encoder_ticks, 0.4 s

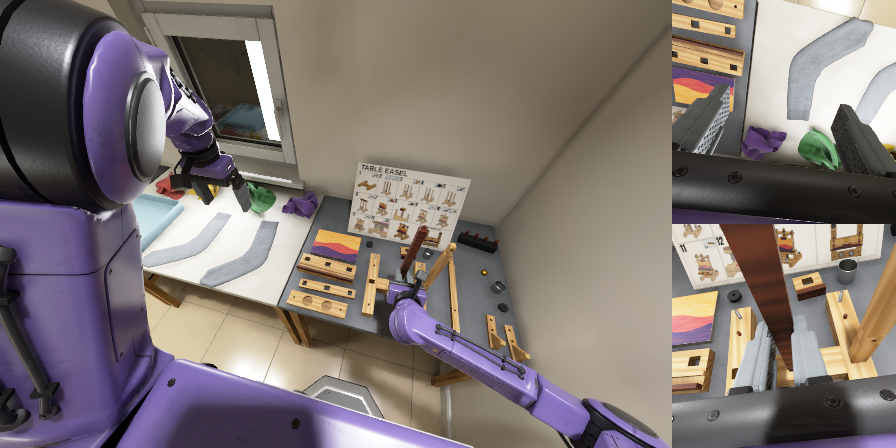R joints 30 43 106 120 -45 86 59, 493 -108 148, 87 1 -50, 1 -100 0, 19. L joints 158 -15 -32 109 48 -73 -19, 447 370 404, 0 0 -100, 0 100 0, 94. Torso joints 816. Base. Camera 125 18 788, 63 15 -77, 23 -97 0
2384,2533,3255,3409,1537,3023,2714,19,3845,1872,1689,3283,2591,1213,1832,94,816,0,0,2048

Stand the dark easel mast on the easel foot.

2381,2525,3249,3396,1518,3025,2723,0,3846,1872,1689,3283,2591,1213,1832,94,816,0,0,2048
